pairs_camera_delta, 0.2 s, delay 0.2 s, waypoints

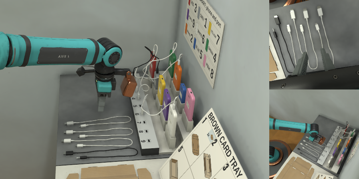R -128 58 1442, -15 83 53, -17 -55 82, 34. Base. Camera 976, 3 -83 -56

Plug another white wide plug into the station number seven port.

position x=-75 y=+28 z=+46 rotation rx=-3.3 ry=-10.8 rz=+13.8 | base forward=+0 left=+0 turn_left=+0.0
